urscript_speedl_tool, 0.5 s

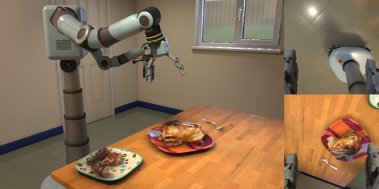R 93 191 974, 30 95 13, -90 23 37, 104. L 28 384 1924, 0 100 0, 8 0 -100, 104. Camera 1303, 0 25 97, 100 2 0

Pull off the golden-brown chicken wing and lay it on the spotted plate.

speedl(in_tool([-0.191, -0.015, 0.051, -0.30, -0.27, -0.79]), a=5) # right
rq_move(0) # right
speedl(in_tool([0.000, 0.000, 0.000, 0.00, 0.00, 0.00]), a=5) # left
rq_move(0) # left
